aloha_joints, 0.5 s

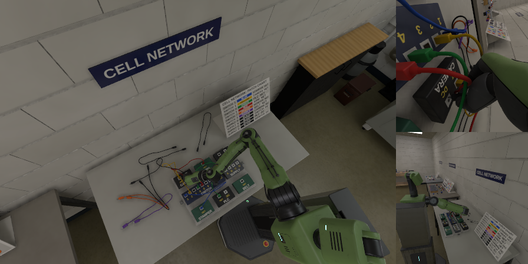R joints -31 69 119 -49 27, 411 -462 923, 20 -62 -76, 96 29 1, 0, tips 12 37 124, 16 58 126, 7 45 62, -10 43 56. Torso joints 760. Base. Camera 452 -210 2116, -16 -39 -91, -94 33 2
[-0.550, 1.197, 2.072, -0.851, 0.479, 0.00, 0.012, 0.037, 0.124, 0.016, 0.058, 0.126, 0.007, 0.045, 0.062, -0.010, 0.043, 0.056, 0.760, 0.000, 0.000, 0.000]

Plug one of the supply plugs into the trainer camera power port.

[-0.552, 1.203, 2.075, -0.857, 0.489, 0.00, 0.016, 0.051, 0.119, 0.019, 0.041, 0.119, 0.006, 0.045, 0.063, -0.010, 0.043, 0.055, 0.760, 0.000, 0.000, 0.000]
